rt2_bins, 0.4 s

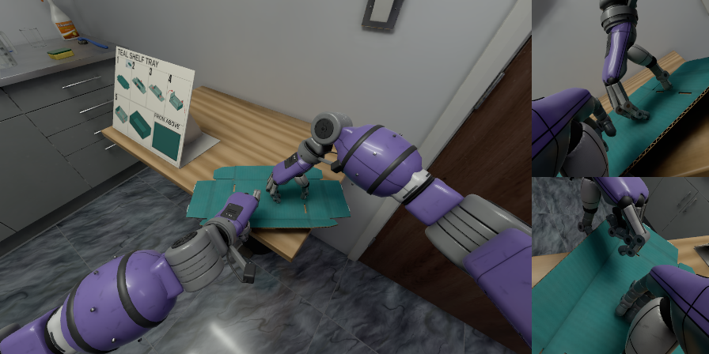R 540 -67 21, -2 -15 -99, 0 99 -15, 53, tips 15 11 125, 21 79 125, 4 79 124, -12 83 122. L 470 34 26, 40 -14 -91, -85 30 -42, 30, tips 17 -15 108, 16 -77 107, 6 -44 74, -10 -40 66. Base. Head 0 46. Camera 176 0 476, 70 0 -72, 0 -100 0

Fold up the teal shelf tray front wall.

0 128 128 128 128 128 128 100 128 128 128 128 129 128 128 129 128 128 128 128 152 128 140 128 127 128 185 128 126 127 128 128 128 128 128 128 128 128 128 128 128 128 128 128
